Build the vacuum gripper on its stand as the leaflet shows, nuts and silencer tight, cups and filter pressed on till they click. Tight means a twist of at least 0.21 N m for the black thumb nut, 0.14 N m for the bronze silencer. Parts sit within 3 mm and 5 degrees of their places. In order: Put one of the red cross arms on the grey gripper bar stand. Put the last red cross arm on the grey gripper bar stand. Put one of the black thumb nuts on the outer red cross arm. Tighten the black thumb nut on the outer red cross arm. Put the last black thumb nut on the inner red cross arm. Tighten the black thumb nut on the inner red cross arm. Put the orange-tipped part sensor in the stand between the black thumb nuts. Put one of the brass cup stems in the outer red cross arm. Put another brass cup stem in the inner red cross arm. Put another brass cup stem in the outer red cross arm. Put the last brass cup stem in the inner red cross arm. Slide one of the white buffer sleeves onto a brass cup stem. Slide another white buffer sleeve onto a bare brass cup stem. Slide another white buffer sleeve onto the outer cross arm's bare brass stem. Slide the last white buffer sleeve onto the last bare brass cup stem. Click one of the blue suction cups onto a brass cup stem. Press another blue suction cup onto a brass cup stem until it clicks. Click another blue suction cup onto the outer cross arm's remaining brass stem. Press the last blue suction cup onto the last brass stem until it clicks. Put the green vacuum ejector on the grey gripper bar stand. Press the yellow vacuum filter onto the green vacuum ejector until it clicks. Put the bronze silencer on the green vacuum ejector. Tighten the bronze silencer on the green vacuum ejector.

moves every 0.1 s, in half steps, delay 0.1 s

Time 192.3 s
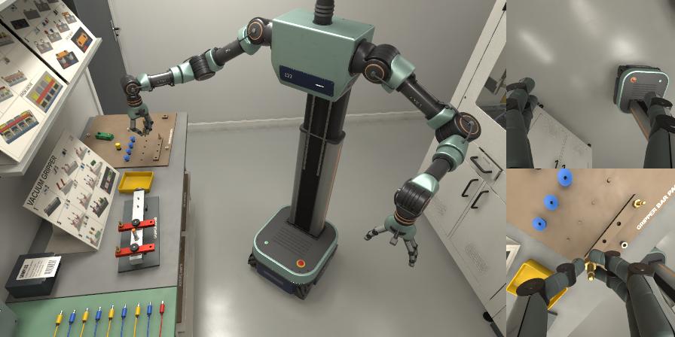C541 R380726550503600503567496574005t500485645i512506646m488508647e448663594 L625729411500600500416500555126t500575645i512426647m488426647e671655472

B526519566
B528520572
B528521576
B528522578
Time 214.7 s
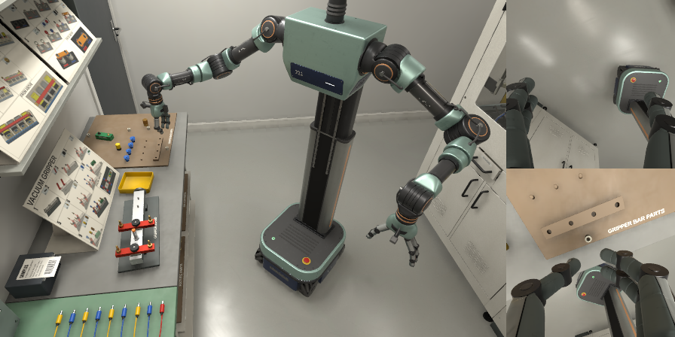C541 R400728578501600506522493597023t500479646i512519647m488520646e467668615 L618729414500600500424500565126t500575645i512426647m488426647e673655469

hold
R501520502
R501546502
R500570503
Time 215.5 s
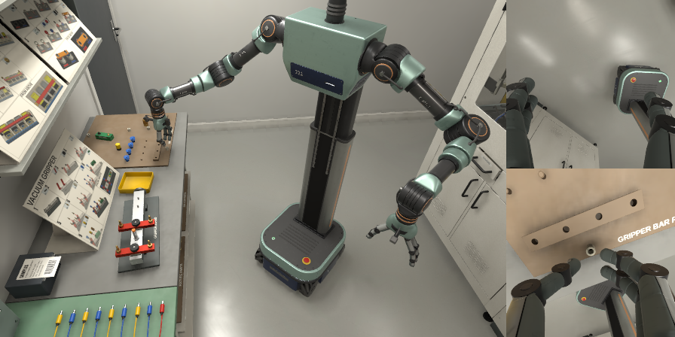C541 R399749577502600506522493597023t500479646i512519647m488520646e469673605 L618729414500600500424500565126t500575645i512426647m488426647e673655469

hold
hold
hold
hold
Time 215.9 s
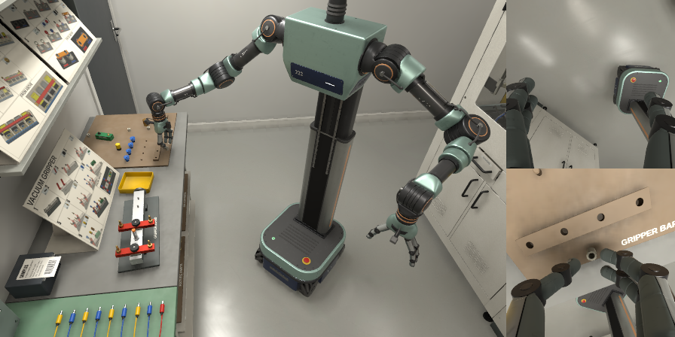C541 R399750577501600506522493597023t500479646i512519647m488520646e470674605 L618729414500600500424500565126t500575645i512426647m488426647e673655469

hold
R498498501
hold
hold
hold
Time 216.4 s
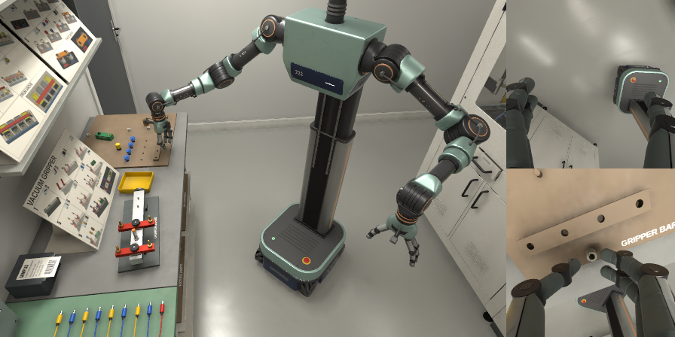C541 R399750577501600507522493597023t500479646i512519647m488520646e470674604 L618729414500600500424500565126t500575645i512426647m488426647e673655469

R503520503
R503538503t500505500i500495500m500496500
R503532500499500498500t500506500i500494500m500495500
R501516502t500506500
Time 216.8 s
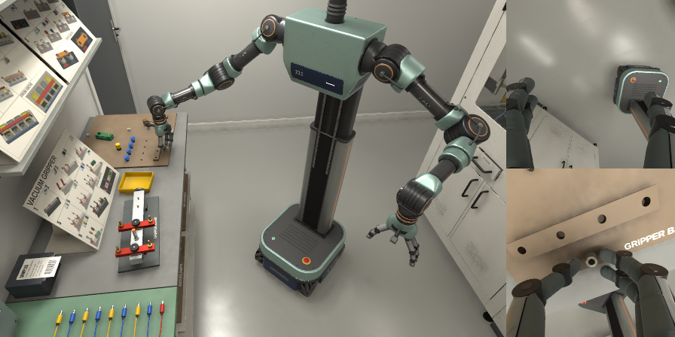C541 R399756577502600506522494597015t500483646i512516647m488516647e469674601 L618729414500600500424500565126t500575645i512426647m488426647e673655469

Rt500506499i500494499m500495500
Rt500506500i500494500m500495500
Rt500506500m500495500
Rt500503500i500495500m500495500
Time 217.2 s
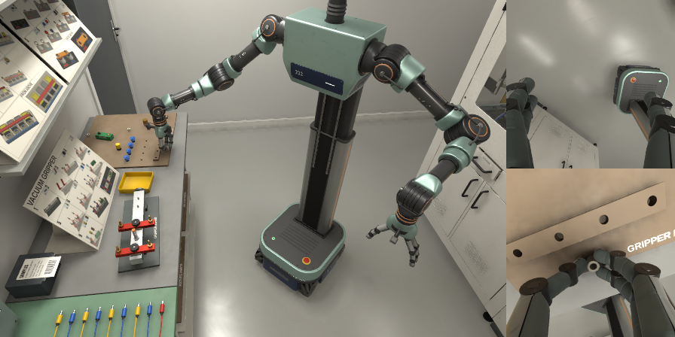C541 R399756578502600506522494597006t500489646i512511647m488513647e469674601 L618729414500600500424500565126t500575645i512426647m488426647e673655469

Rt500502499i500498499m500498499
Rt500505497i500496498m500496498
Rt500509495i500494497m500494497
hold
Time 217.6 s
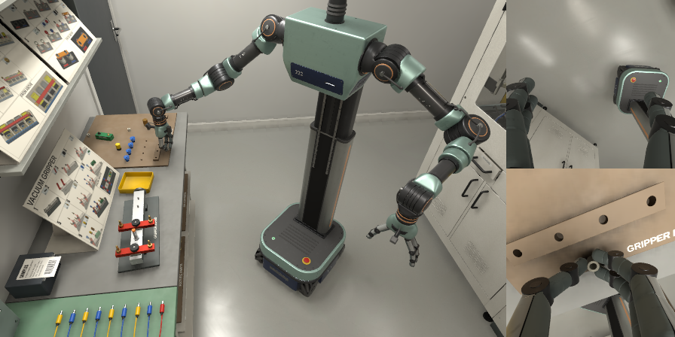C541 R399756578502600506522494597003t500490645i512510647m488511646e469674601 L618729414500600500424500565126t500575645i512426647m488426647e673655469

R501494502t500509496i500494497
R501474502i500493497m500495498
R501446502500498500500t500505499i500495498m500498499
R501420502500496500500t500504499
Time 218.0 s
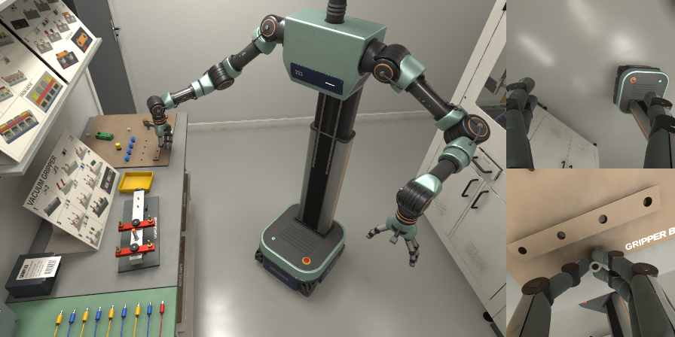C541 R399751578502600506522494597002t500491645i512510646m488510646e470674604 L618729414500600500424500565126t500575645i512426647m488426647e673655469

R498402501500496500500t500505498m500497499
R490398498500496500500t500507497i500494498m500496499
R479410491500496500500m500495499
R462442483500496500500t500508496i500493497m500494498
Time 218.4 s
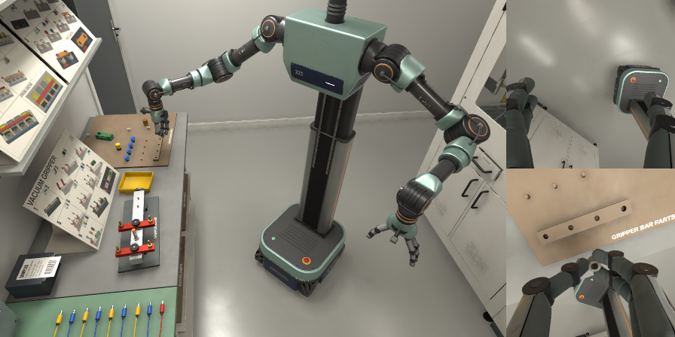C541 R396729576500600506518494598003t500490645i512510647m488511646e467669610 L618729414500600500424500565126t500575645i512426647m488426647e673655469

R455474481500496500500t500508497
R470492486
hold
R501498502500500500500
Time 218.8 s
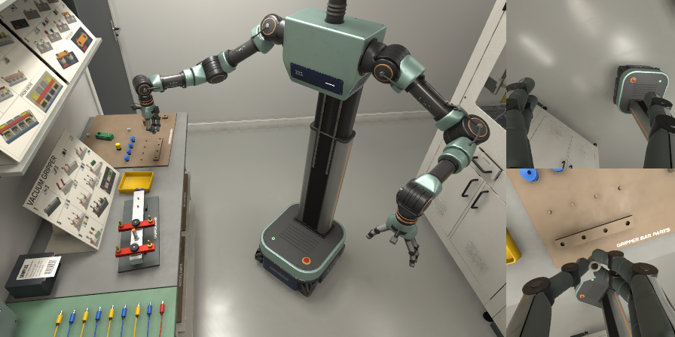C541 R390728573501600507517493598002t500491645i512510646m488511646e463666602 L617729413500600500424500565126t500575645i512426647m488426647e673655469

R504498505
hold
hold
hold
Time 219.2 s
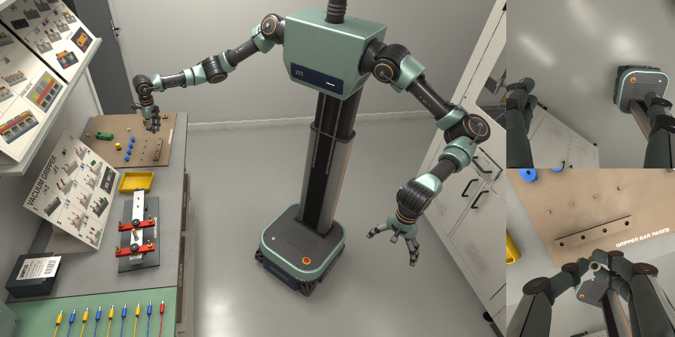C541 R390728574501600507517493598002t500491645i512510646m488511646e463666602 L618729414500600500424500565126t500575645i512426647m488426647e673655469

R502500499
hold
hold
hold
B502500503
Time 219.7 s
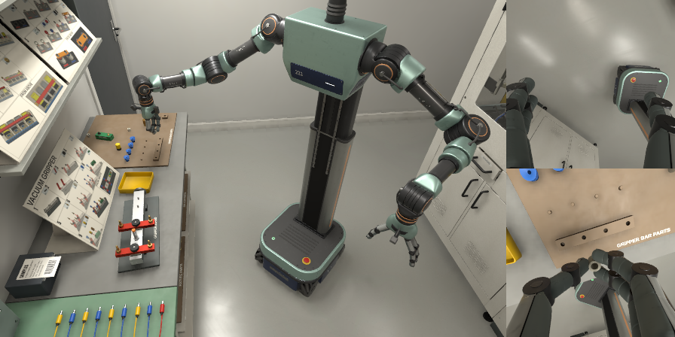C541 R390728573501600506517493598002t500491645i512510646m488511646e463666602 L618729414500600500424500565126t500575645i512426647m488426647e673655469

B506498512
B513496525
B520494538
B527492549
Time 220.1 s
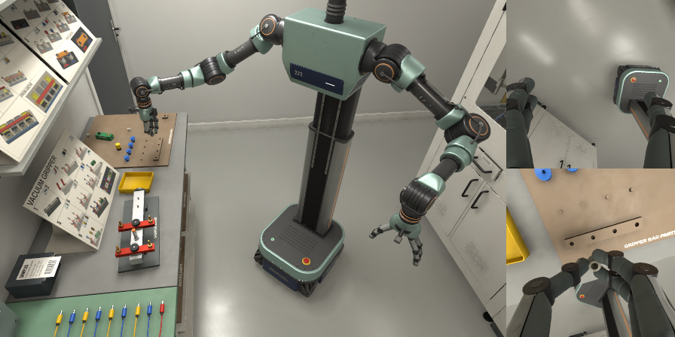C541 R387728558500600506510494599002t500491645i512510646m488511646e456666590 L624729414500600500420500560126t500575645i512426647m488426647e675655472

B533491559
B536491566
B539490572
B541490575
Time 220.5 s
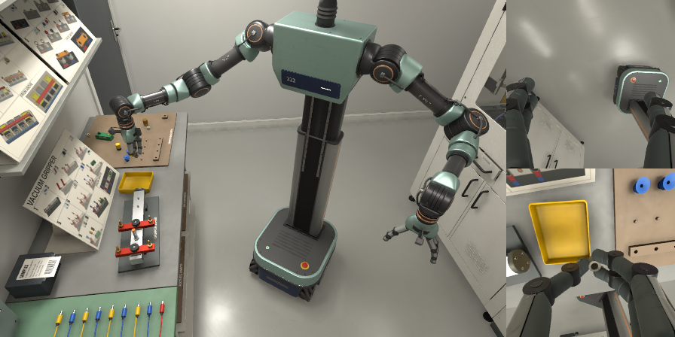C541 R379728517500600507494493600002t500491645i512510646m488511646e442666556 L637729414500600500411500546126t500575645i512426647m488426647e679655482

B542490578
B540490575
B538490571
B535491565
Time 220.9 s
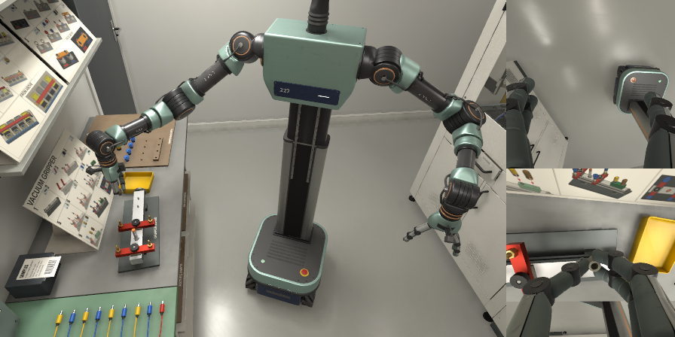C541 R382728456498600506469493595002t500491645i512510646m488511646e434666514 L658729420500600500403500522126t500575645i512426647m488426647e681655494

B531492557
B524494545
B518495534
B511497521
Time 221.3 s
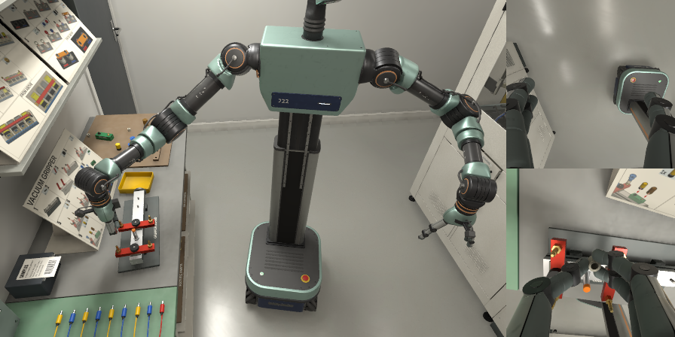C541 R390728423497600506457493590002t500491645i512510646m488511646e433666487 L668729424500600500400500509126t500575645i512426647m488426647e682654502

hold
hold
hold
hold
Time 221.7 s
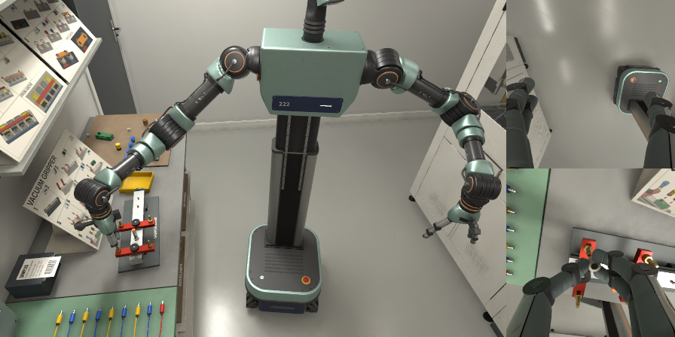C541 R392728419497600506455493589002t500491645i512510646m488511646e434666485 L670729426500600500400500507126t500575645i512426647m488426647e682654503

hold
R500502497
R502510493498500501500t500508496i500494498
R504518489
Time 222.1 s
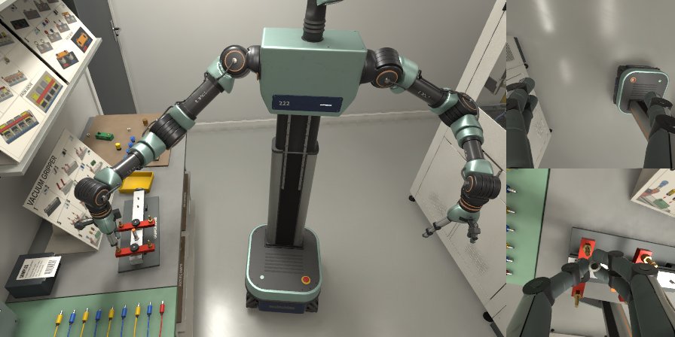C541 R392728418497600506455493589002t500491645i512510646m488511646e434666484 L670729426500600500400500507126t500575645i512426647m488426647e681655503

R502514493
hold
hold
hold
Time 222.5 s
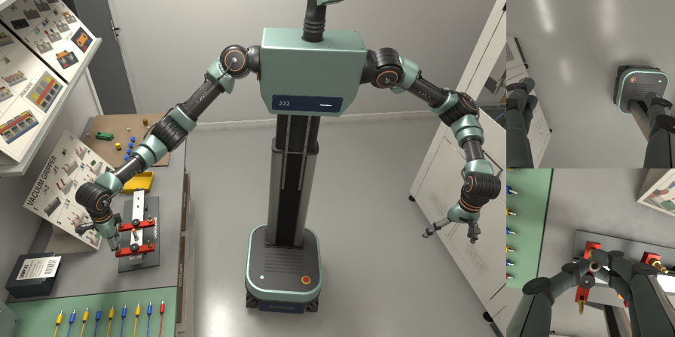C541 R393731416496600505455494589002t500491645i512510647m488511646e435666482 L670729426500600500400500507126t500575645i512426647m488426647e681655503

hold
hold
R501496504
hold
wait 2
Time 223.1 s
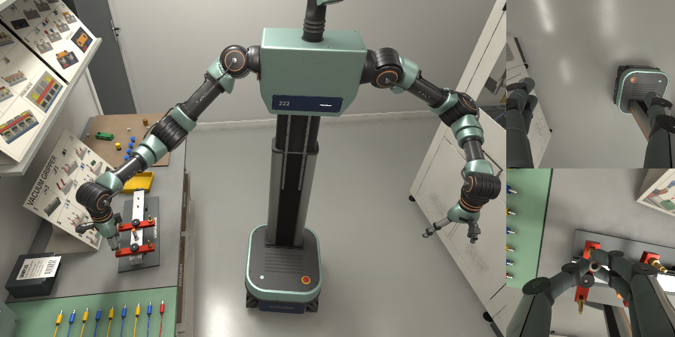C541 R393731417496600505455494589002t500491645i512510647m488511646e435667482 L670729426500600500400500507126t500575645i512426647m488426647e681655503

R500498503498500501500
R500500503500500503500
R500502503500500503500
R501504502
R501504502
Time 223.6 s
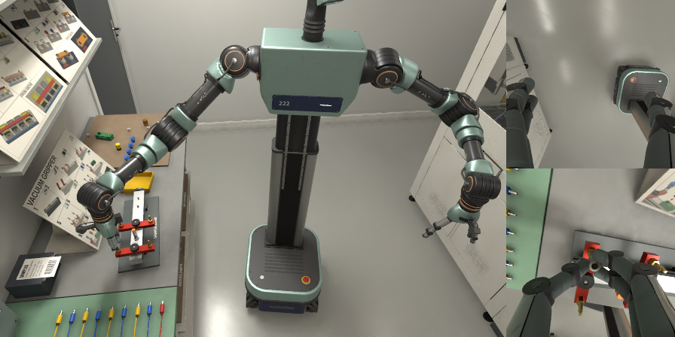C541 R393731417495600505455493589002t500491645i512510647m488511646e435667483 L670729426500600500400500507126t500575645i512426647m488426647e681655503

R500504503
R500504503
R501506502
R501506502
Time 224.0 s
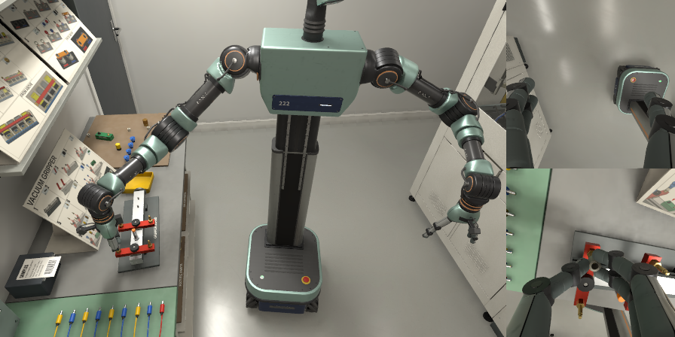C541 R393733417495600505455493589002t500491645i512510647m488511646e436667482 L670729426500600500400500507126t500575645i512426647m488426647e681655503

R500506503
R500508503
R501508502
R501508502
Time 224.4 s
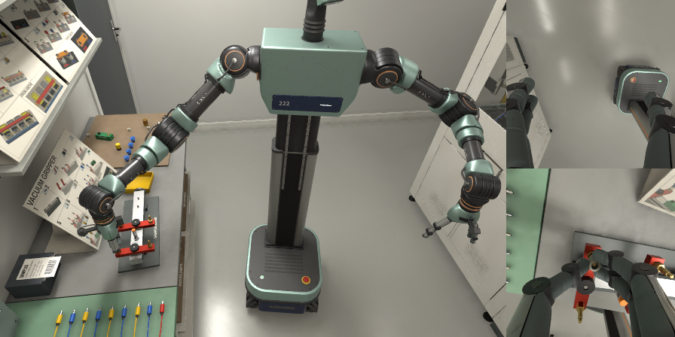C541 R393735417495600505455493589002t500491645i512510647m488511646e436668482 L670729426500600500400500507126t500575645i512426647m488426647e681655503

R500506503
R500506503
R500508503
R500506503
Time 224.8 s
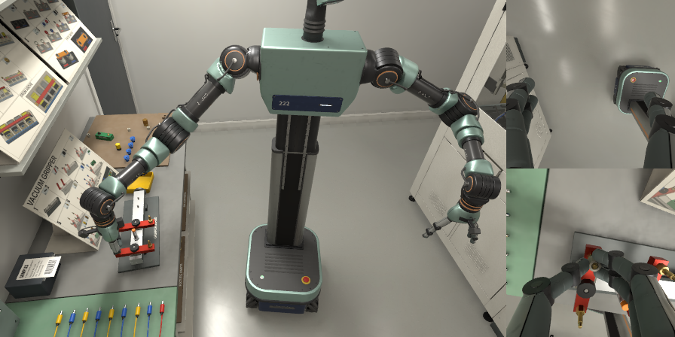C541 R393737417495600505455493589002t500491645i512510647m488511646e437668481 L670729426500600500400500507126t500575645i512426647m488426647e681655503

hold
hold
Rt500504499i500496499m500497499
Rt500499500i500499500m500499500
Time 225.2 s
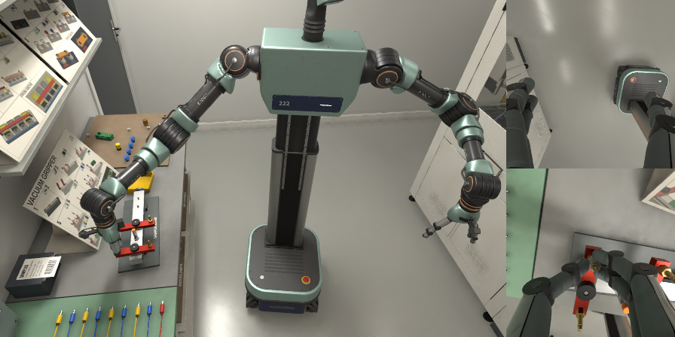C541 R393737417495600505455493589002t500491645i512510647m488511646e437668481 L670729426500600500400500507126t500575645i512426647m488426647e681655503

Rt500498500i500502500m500502500
Rt500498500i500503500m500503500
Rt500497500i500504500m500505500 L500498503
Rt500492500i500508500m500508500
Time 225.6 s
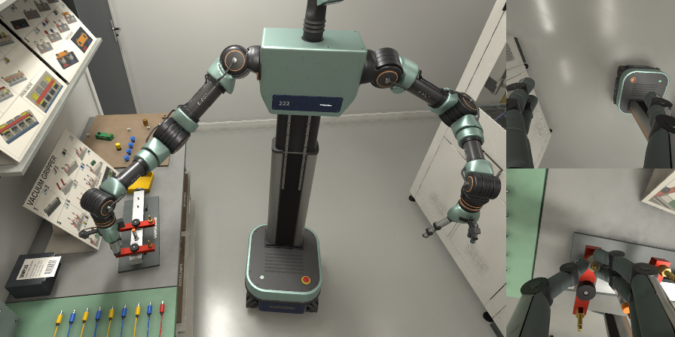C541 R393737417495600505455493589008t500488645i512513647m488513646e437668481 L670729426500600500400500507126t500575645i512426647m488426647e681655503

Ri500508500m500509500
Rt500494500i500506500m500505500
Ri500502500m500501500
hold
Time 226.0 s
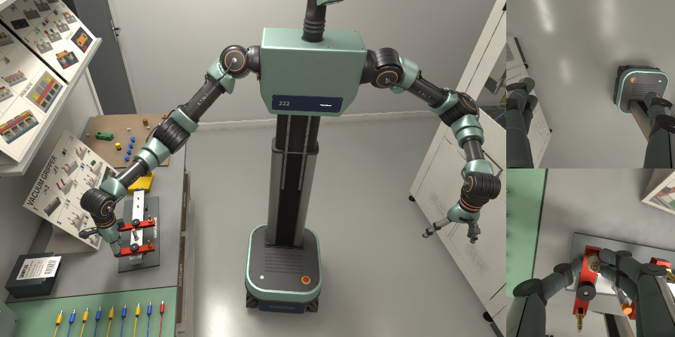C541 R393737417495600505455493589022t500481645i512520647m488520646e437668481 L670729426500600500400500507126t500575645i512426647m488426647e681655503

R501486502500506500500t500498500i500500499m500499500
R500466503500514500500
R505456515500532500500t500499500m500501500
R514458535500554497500i500501500
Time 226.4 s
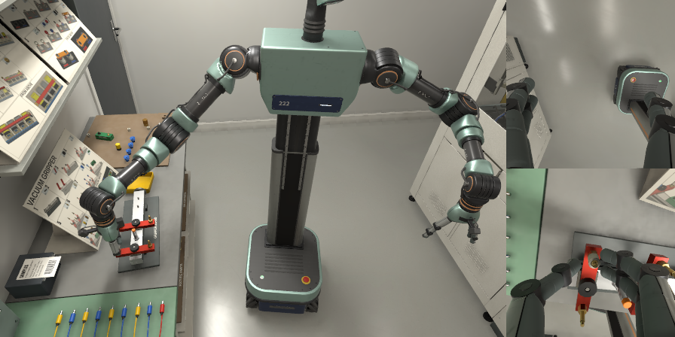C541 R393732418495600505466493594023t500479645i512520646m488519646e435668484 L670729426500600500400500507126t500575645i512426647m488426647e681655503

R520474548502564496500
R520488551500564497500
R515496539500548497500
R508498519500522497500
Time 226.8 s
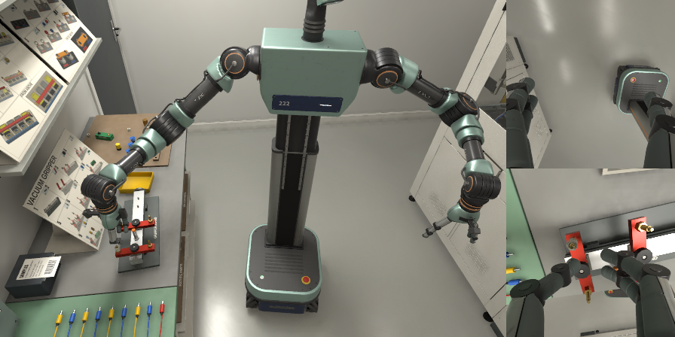C541 R397728426499600507505493600024t500479645i512520646m488520646e430668496 L670729426500600500400500507126t500575645i512426647m488426647e681655503

hold
hold
hold
hold
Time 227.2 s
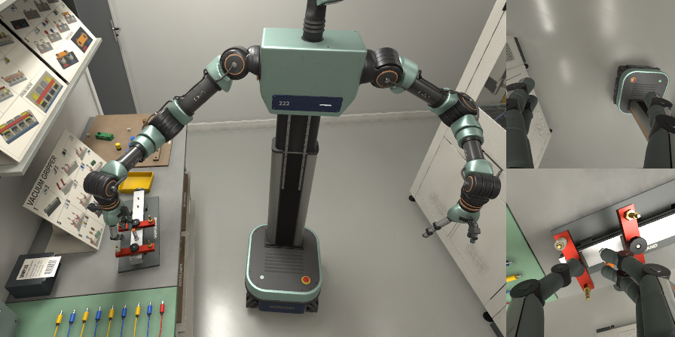C541 R397729427501600507510493599024t500479645i512520646m488520646e430667496 L670729426500600500400500507126t500575645i512426647m488426647e681655503

hold
B497498494
R500498503 B492496484
B485493472
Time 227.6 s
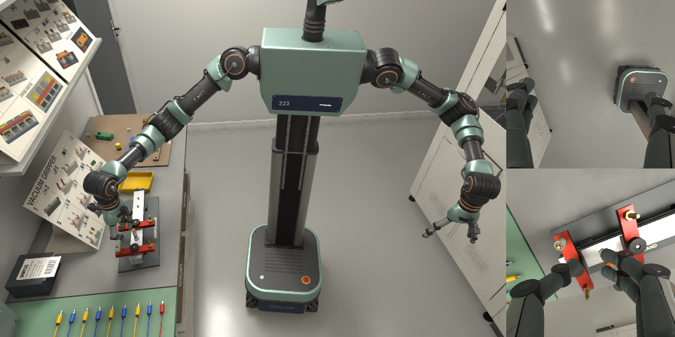C541 R395728431501600507512493599024t500479645i512520646m488520646e428667500 L668730424500600500400500509126t500575645i512426647m488426647e680654502

B479490460
B475487451
B470485441
B466484433
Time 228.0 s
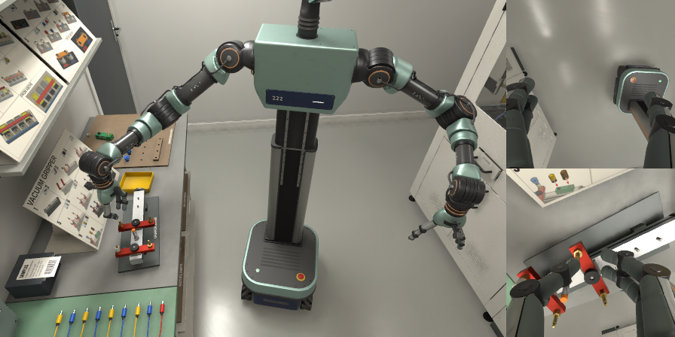C541 R381728460501600507524493597024t500479645i512520646m488520646e421667529 L651729421500600500402500521126t500575645i512426647m488426647e671654495

B463483428
B462482425
B460482420
B460482422
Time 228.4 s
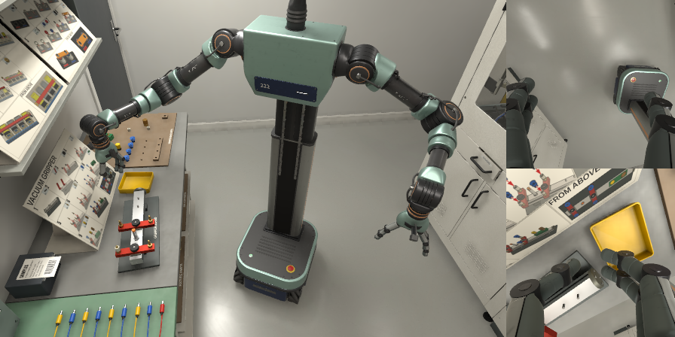C541 R363729523503600506547493588024t500479645i512520646m488520646e419667574 L615729419500600500410500544126t500575645i512426647m488426647e655654486

B460482421
B463483428
B466484432
B469485439
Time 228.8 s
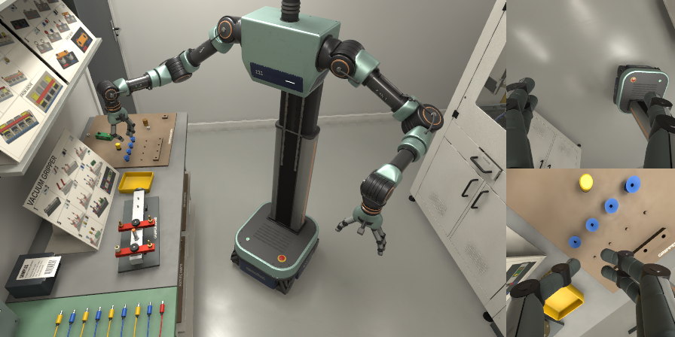C541 R361729582505600505565493576024t500479645i512520646m488520646e427667619 L584729425500600500422500563126t500575645i512426647m488426647e637655481

B473487447
B478489455
B484492467
B490495479
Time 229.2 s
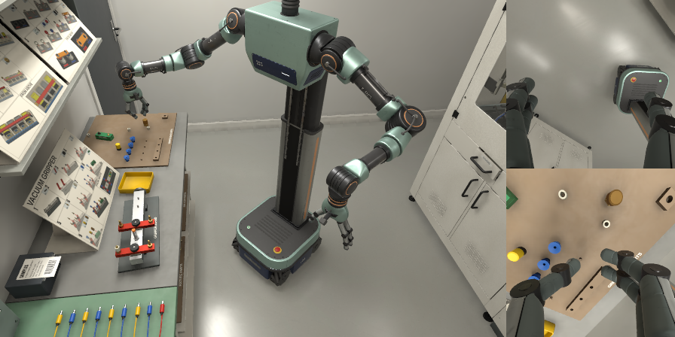C541 R365729615505600504574493567024t500479645i512520646m488520646e436667645 L567729431500600500431500572126t500575645i512426647m488426647e626655480

hold
hold
hold
hold
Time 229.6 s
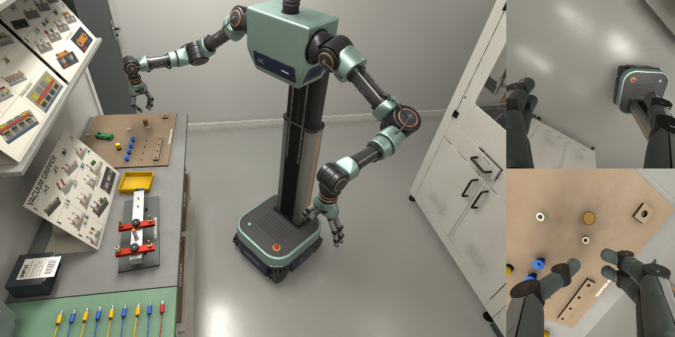C541 R367728621505600504576493565024t500479645i512520646m488520646e437667648 L563729432500600500432500574126t500575645i512426647m488426647e625655480

hold
hold
hold
hold
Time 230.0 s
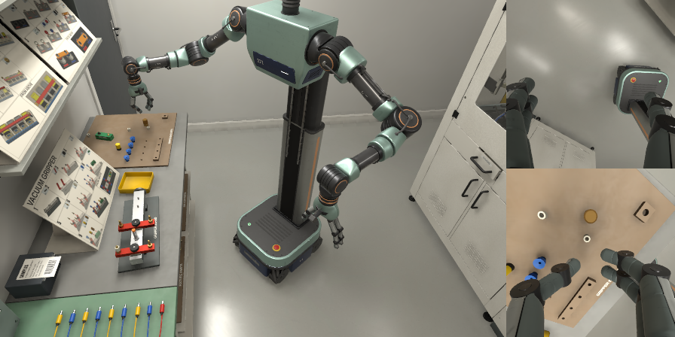C541 R367728621505600504576493565024t500479645i512520646m488520646e437667648 L564729432500600500432500574126t500575645i512426647m488426647e625654480

hold
R500520500
R498544501
R498570501
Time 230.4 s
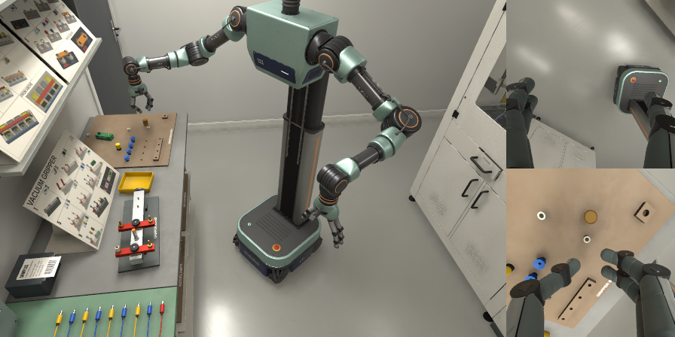C541 R366732621505600505576493565024t500479645i512520646m488520646e438669646 L564729432500600500432500574126t500575645i512426647m488426647e625655480

R499584498
R499576498
R500554500
R501528502
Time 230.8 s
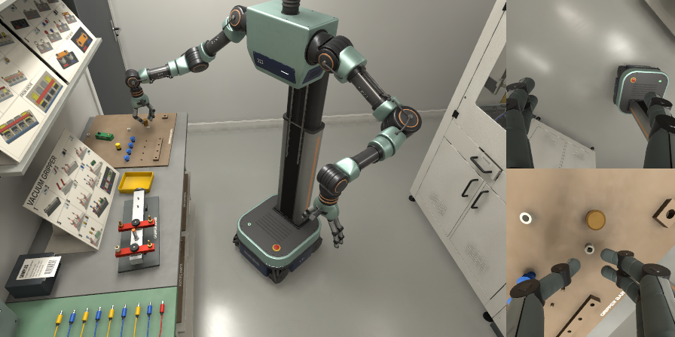C541 R366749620506600504576493565024t500479645i512520646m488520646e437672638 L563729432500600500432500574126t500575645i512426647m488426647e625655480

R503508500
hold
hold
R501518504498500501500
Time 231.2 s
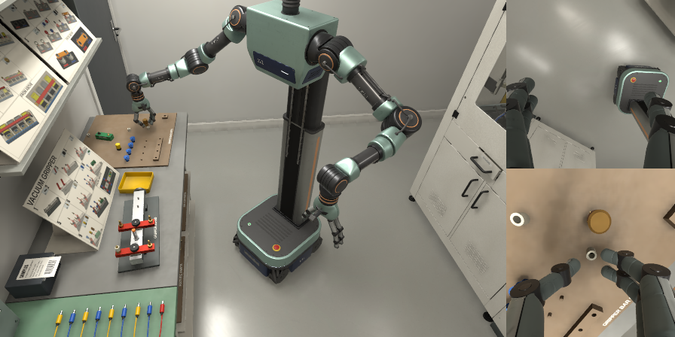C541 R366750620505600504576493565024t500479645i512520646m488520646e438673637 L564729432500600500432500574126t500575645i512426647m488426647e625655480

R500538506t500504500i500497500m500496500
R500534503t500505500i500496500
R500514500t500505500m500495500
Rt500505500i500496500m500495500
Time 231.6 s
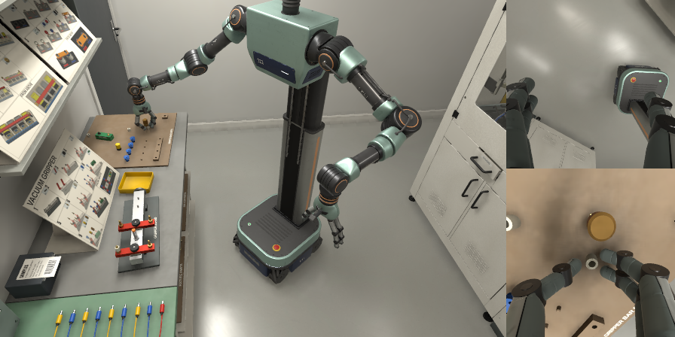C541 R365756621505600504576494565018t500482645i512518646m488517646e437673634 L563729432500600500432500574126t500575645i512426647m488426647e625655480

R503500503t500505500i500496500m500495500
Rt500505500i500496500m500495500
Rt500505500i500496500m500495500
Rt500505500i500496500m500495500
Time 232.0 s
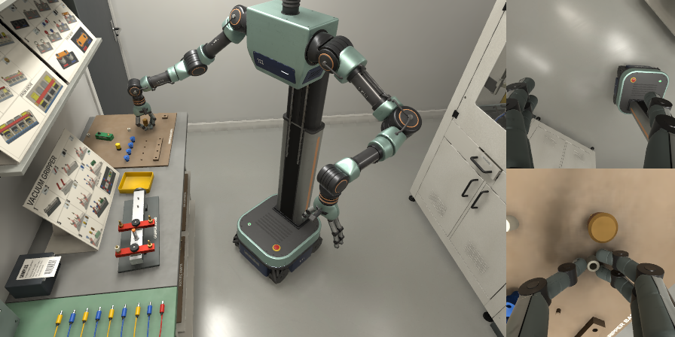C541 R366756621505600504576494565008t500488645i512514646m488512647e437673633 L564729432500600500432500574126t500575645i512426647m488426647e625655480

Rt500501500i500501500m500499500
Rt500503498i500498499m500498499
Rt500506497i500495498m500496498
R501494502t500507497i500494498m500495498
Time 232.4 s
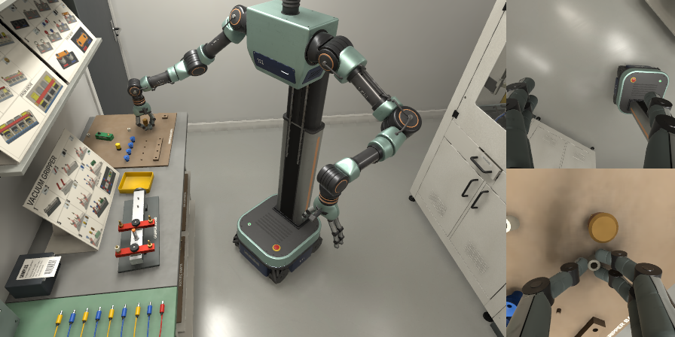C541 R365756621505600504576494565005t500489645i512513646m488511647e437673633 L563729432500600500432500574126t500575645i512426647m488426647e625655480

R501474502500498500500t500505498i500495498m500496498
R501448502500494500500t500505498m500495498
R501422502500490500500t500505498
R501404502500488500500
